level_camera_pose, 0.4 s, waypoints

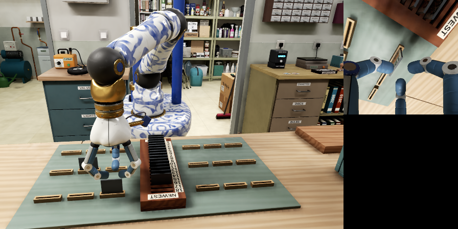R -127 338 458, 1 100 -6, 13 -7 -99, 26, tips 0 -21 133, 18 11 133, -19 11 133. Base. Camera 414, 1 37 93, 100 -2 0
R468585364501600494513493401026t500500500i500500500m500500500 B500500500

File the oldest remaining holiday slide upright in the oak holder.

R466586364501600493513493401026i501500500m501500501
